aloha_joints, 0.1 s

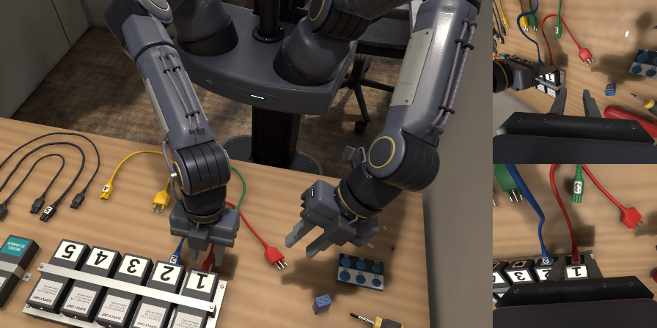R joints -23 84 26 41 -52 67 39, 604 146 63, 16 4 -99, -20 98 0, 36. L joints 28 34 10 87 7 45 -13, 555 306 154, 30 -41 -86, -17 87 -47, 31. Torso joints 538. Camera 865 348 739, -57 -26 -78, -42 91 0
[0.482, 0.594, 0.174, 1.516, 0.125, 0.787, -0.235, 0.28, -0.405, 1.459, 0.462, 0.720, -0.908, 1.164, 0.687, 0.33, 0.538]

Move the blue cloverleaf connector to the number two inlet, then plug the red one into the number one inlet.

[0.482, 0.594, 0.174, 1.516, 0.124, 0.787, -0.234, 0.28, -0.398, 1.360, 0.467, 0.796, -0.886, 1.199, 0.695, 0.33, 0.538]
